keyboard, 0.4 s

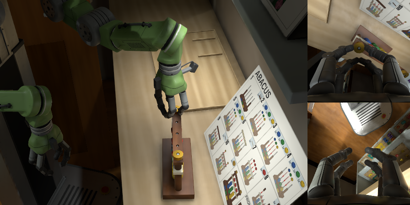R -337 940 799, 0 100 0, 69 0 72, 30, tips 18 -23 146, 18 23 147, -18 23 147, -18 -23 147. L 19 808 878, 0 100 0, 52 0 -86, 22, tips 20 19 146, 18 -19 146, -18 -5 146, -18 7 146. Base. Camera 982, -2 66 75, 100 4 0

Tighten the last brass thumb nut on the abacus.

L> z10 thumb 1 8 0 index 0 -9 0 middle 0 -11 0 ring 0 11 0
